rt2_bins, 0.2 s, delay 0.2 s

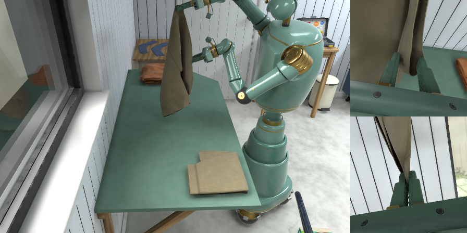R 606 -4 689, 95 1 -30, -1 100 0, 4. L 531 -32 396, 91 -13 -40, -14 -99 0, 30. Base. Camera 680 1527 1039, -3 -83 -55, -100 3 0

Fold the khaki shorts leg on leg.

0 128 128 128 128 128 128 241 128 127 128 128 129 128 227 128 128 128
